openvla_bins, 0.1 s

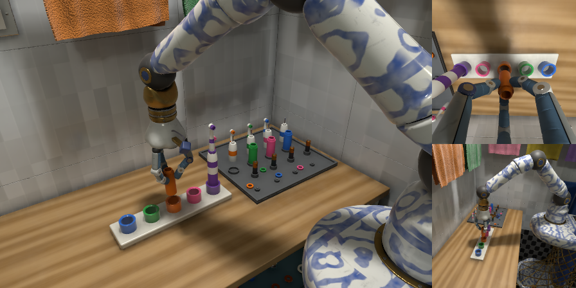R -109 71 775, 3 86 50, -100 6 -6, 20, tips 0 -15 146, 17 10 146, -16 10 146. Base. Camera 567, -2 -87 -50

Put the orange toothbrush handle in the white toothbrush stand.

129 132 130 128 127 129 10 128 128 128 128 128 128 128 128 128 128 128 128
